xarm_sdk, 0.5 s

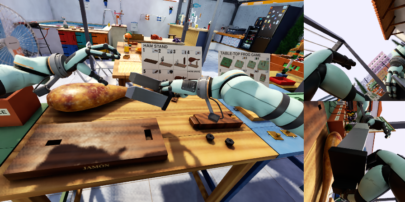R 639 -194 182, 72 13 -68, 19 90 38, 31, tips 10 16 104, 16 59 105, 5 60 105. L 652 -7 265, -5 -90 -43, 3 43 -90, 79, tips 13 7 104, 18 -83 106, 4 -86 105. Base. Head -15 13. Camera 277 -25 401, 80 -25 -54, -24 -97 9
right.set_servo_cartesian([638.6, -194.3, 182.3, 150.5, 39.0, 148.4])
right.set_gripper_position(330)
right.move_thumb(10.0, 15.7, 104.1)
right.move_index(16.3, 58.9, 105.1)
right.move_middle(4.8, 60.4, 105.2)
left.set_servo_cartesian([651.8, -7.5, 265.3, -115.2, 0.2, 176.5])
left.set_gripper_position(831)
left.move_thumb(12.6, 7.0, 104.3)
left.move_index(17.6, -83.1, 106.1)
left.move_middle(3.6, -85.6, 105.3)
base.move(0.0, 0.0, 0.0)
head.move(-15.0, 13.0)

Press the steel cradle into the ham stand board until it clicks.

right.set_servo_cartesian([628.9, -163.3, 193.8, 146.6, 39.9, 154.0])
right.set_gripper_position(172)
right.move_thumb(17.9, 60.7, 82.1)
right.move_index(16.3, 29.9, 92.1)
right.move_middle(3.8, 42.4, 98.2)
left.set_servo_cartesian([651.5, -7.2, 265.6, -115.2, 0.2, 176.5])
left.set_gripper_position(833)
left.move_thumb(12.8, 7.1, 104.4)
left.move_index(17.7, -85.2, 105.6)
left.move_middle(3.6, -85.2, 105.1)
